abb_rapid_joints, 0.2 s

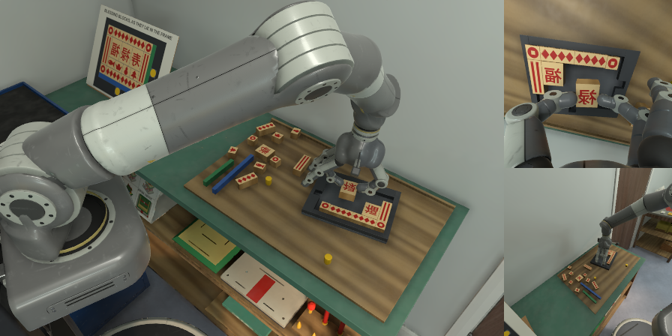R joints 25 62 39 83 -59 60 -118, 686 7 76, -2 3 -100, -63 78 3, 32, tips 0 -30 158, 30 108 169, 0 25 160, -30 108 169. Torso joints 838. Camera 123 -485 805, 36 64 -68, 87 -49 0
MoveAbsJ [25.1,62.1,39.0,83.2,-59.3,60.2,-118.3], vmax, fine, tool0;
g_MoveTo 31.6;
Set_thumb [0.0,-29.7,157.9];
Set_index [30.3,107.9,168.8];
Set_middle [0.0,25.2,159.7];
Set_ring [-30.3,107.9,169.0];
Set_torso [838.4];

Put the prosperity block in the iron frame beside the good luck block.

MoveAbsJ [27.2,62.0,38.2,83.4,-58.5,59.5,-117.3], vmax, fine, tool0;
g_MoveTo 16.8;
Set_thumb [0.0,-27.7,157.0];
Set_index [30.3,108.0,168.7];
Set_middle [0.0,22.7,158.8];
Set_ring [-30.3,108.0,168.9];
